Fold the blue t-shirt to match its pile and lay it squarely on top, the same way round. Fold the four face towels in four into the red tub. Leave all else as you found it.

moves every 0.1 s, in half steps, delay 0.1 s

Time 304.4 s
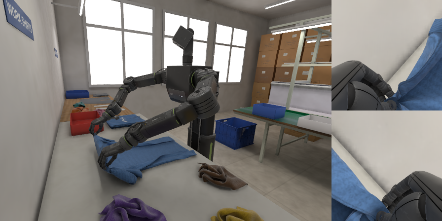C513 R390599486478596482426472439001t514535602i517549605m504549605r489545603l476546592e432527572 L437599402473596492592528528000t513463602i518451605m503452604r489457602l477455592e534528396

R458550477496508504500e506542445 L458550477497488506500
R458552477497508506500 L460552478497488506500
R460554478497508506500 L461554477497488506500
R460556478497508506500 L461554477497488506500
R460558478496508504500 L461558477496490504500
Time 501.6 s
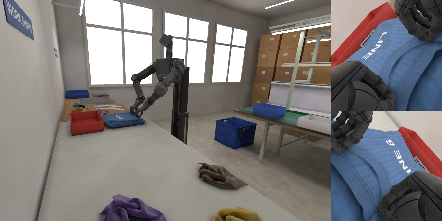C513 R421610657495600495435493424000t513540601i518546605m503544604r489543602l476544592e415523734 L438610630490599498598510516000t511460602i517455604m503454603r489458602l476456592e493535572

R513476507 L513476507
R511480505m500498499 L511478505t501501502i501505500
R509486503i499491497m500497499l501499500 Lt501496500i500507498m500505500
Rt500492503i499500500m500501501r500498500l501498500 Lm500505500
Rt500496503i500495500m500497501r500497500l500497500 Lm500506500
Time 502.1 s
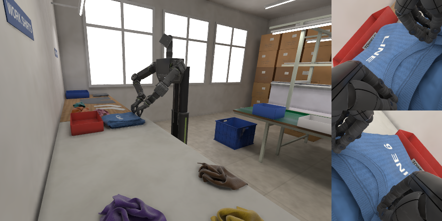C513 R423606658495600495435493424000t513540602i518546605m503543604r489541602l477543592e415522736 L440606631490599498598510516000t512464606i519458606m503457606r489461602l477460592e493534571

Rt500497501i500497499m500501500r500501500l500501500 L503498500t501499499i499501500m500501499r500496500l500496500
Rt501507497i499493497m500498499
Rt502516493i499490495m501496498 Lr500497500
Rt501509497i499494498m500497499 Lt501497499
Rt501501500i500497499m500499500 Lt501496499
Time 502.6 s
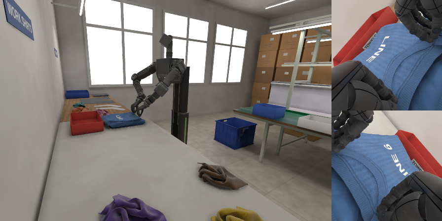C513 R423606658495600495435493424000t512539603i518545605m503542605r489542602l477544592e415522736 L440606631490599498598510516000t512465605i518458606m503458605r489458602l477456592e493534571

Ri499497499 Lm500501500
Ri500497499
hold
Lt501497499
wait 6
R504498504499500501500 L506498500500500503500
R507498507497502503500t500501500m501500500r500501500l500501500 L510498498499498504500t501497499
R509498511496502504500t500496501i499501500m500504501r500505500l500505500 L514498500500498506500t501502500i500495501m500496500r500496500l499496500
R510498513496504504500t500495501i500502500 L514498500499496507500t501500500i500499500m500498500r500498500l500498500
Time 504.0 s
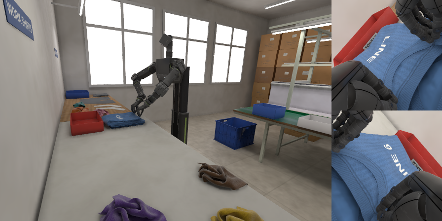C513 R423606658494600494435492425000t512537603i518545605m504543605r489542602l477544592e415522737 L440606631489599498598511517000t512465605i518458606m503458606r489458602l477456592e494534570

R509498511496504504500t500490501i500507500m500509500r501507500l500506500 L513498501499496507500t501505500i500493501m500493500r500493500l500495500
R509498511496504504500t500496501i500502500m500503500r500503500l500503500 L513498501499496507500t501500500i500498500m500499500r500499500l500499500
R509498508494502503500t500493500i500507500m500507500r500507500l500506500 L513498501t501505499i500493500m500494499r500494500l500494500
R509498508494502503500t500498500i500502500m500502500r500503500l500503500 L511498500499498507500t500500499i500497500m500501500r501500500l500499500
R507498507494502503500t500493500i500507500m500506500r500507500l500507500 L508500500499498507500t500505499i500492499m500495500r500495500l500494500
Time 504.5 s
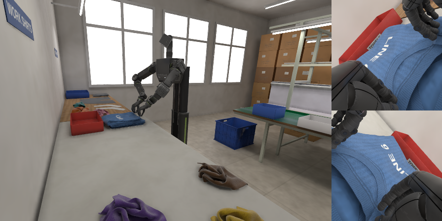C513 R425606661491599490433487427012t512527605i518551605m503552605r489552602l477553592e417523739 L443605631484599497597516519004t513469604i517454606m503452605r489451602l477450592e496536571

R506498506496504504500t500498500i500501500m500501500r500502500l500502500 L508500500499496507500t500501500i500497499m500499500r500499500l500499500
R506500506496504504500t500494500i500506500m500506500r500506500l500507500 L507500501499496507500t500507500i500492500m500493500r500493500l500494500
R504500504496504504500t500499500i500501500m500501500r500501500l500502500 Lt500503500i500497500m500498500r500498500l500498500e513514504
R504500501494502506500t500494500i500506500m500506500r500506500l500506500 L506500500499498507500t500507500i500492500m500493500r500493500l500493500
R504502501493500507500t500498500i500501500m500501500r500501500l500501500 L506502500497500509500t500502500i500498500m500498500r500498500l500498500e523518505
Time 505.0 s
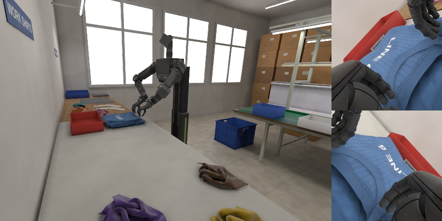C513 R425606662489599488432483429021t512523605i518556605m503556605r489557602l477558592e418525741 L443605631480598496596520521015t512474604i517447605m503447605r490447602l477445592e498538571

R506502500493500507500t500494500i500506500m500506500r500506500l500505500 L504504501497500509500t500507500i500493500m500493500r500493500l500493500e524520507
R506504500493500507500t500499500i500501500m500501500r500501500l500501500 L503504503497500511500t500502500i500498500m500498500r500498500l500498500
R503506500493500507500t500495500i500506500m500505500r500505500l500505500 L503506503499500510500t500508500i500493500m500493500r500493500l500493500e526522508
R503508500493500507500t501499500i500501500m500501500r500501500l500502500 L503506503497500511500t500502500i500498500m500498500r500498500l500498500
R503508500493500507500t501494500i500505500m500505500r500505500l500506500 L503508503499500510500t500507500i500494500m500493500r500493500l500493500e527522509
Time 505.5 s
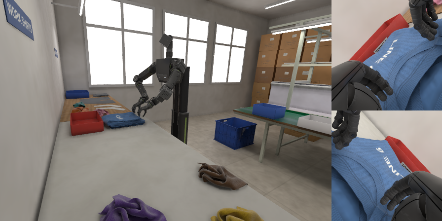C513 R425606661484597483433477430031t512518605i518562606m503561605r489562602l477563592e420527741 L444606631474596494594527521029t512481604i518440605m503440605r489440602l477438592e503542573

R504508498493500507500t500498500i500501500m500501500r500501500l500501500 L504508501499500510500t500502500i500498500m500498500r500498500l500498500e526520511
R504508498493500507500t500494500i500505500m500505500r500505500l500505500 L503508500499500510500t500507500i500494500m500494500r500494500l500494500e527520509
R506508500493500507500m500504500 L503508500497500509500e526518511
R503508500 L503508500497500509500e523518511
R503508500496500504500 L503508500e521516509
